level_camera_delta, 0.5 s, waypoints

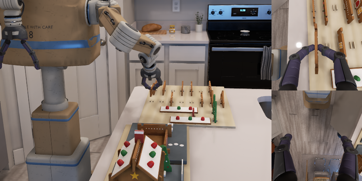R -440 314 1311, 0 100 0, 99 0 -13, 126, tips 0 -74 146, 0 74 147. L 70 521 1670, 10 81 58, 99 0 -17, 2, tips 0 8 146, 0 -10 146. Base. Camera 604, -1 30 95, 100 2 0

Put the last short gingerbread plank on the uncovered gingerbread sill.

R499500500500500500500 L552458320501564502498t500492497i500513495 B500500500
